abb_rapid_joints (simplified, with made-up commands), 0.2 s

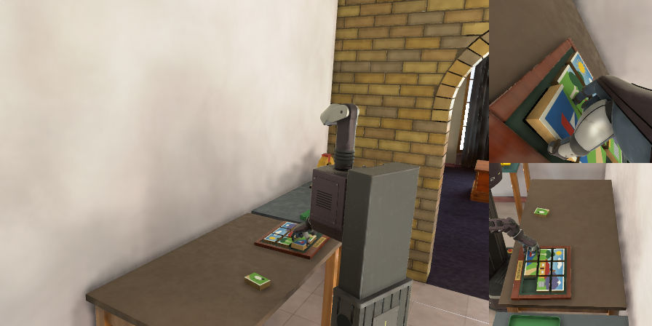R joints 71 60 -116 120 7 -53 71, 436 -208 36, 15 -24 -96, 91 41 4, 36, tips 13 6 105, 13 72 105, 5 38 52, -9 35 47, -18 35 43. Torso joints 687. Base. Camera -778 995 767, 80 -57 -21, -58 -82 3
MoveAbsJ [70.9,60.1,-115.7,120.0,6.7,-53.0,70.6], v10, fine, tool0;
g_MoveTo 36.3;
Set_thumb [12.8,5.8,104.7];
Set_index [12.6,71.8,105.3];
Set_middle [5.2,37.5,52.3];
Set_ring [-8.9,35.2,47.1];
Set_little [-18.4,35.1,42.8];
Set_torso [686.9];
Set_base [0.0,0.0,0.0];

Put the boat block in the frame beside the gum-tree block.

MoveAbsJ [70.5,59.3,-115.8,119.3,6.6,-53.8,70.3], v30, fine, tool0;
g_MoveTo 20.9;
Set_thumb [13.6,18.4,103.4];
Set_index [13.4,59.5,104.4];
Set_ring [-9.0,35.3,46.9];
Set_little [-18.0,35.1,42.9];
Set_base [0.1,-0.1,0.0];
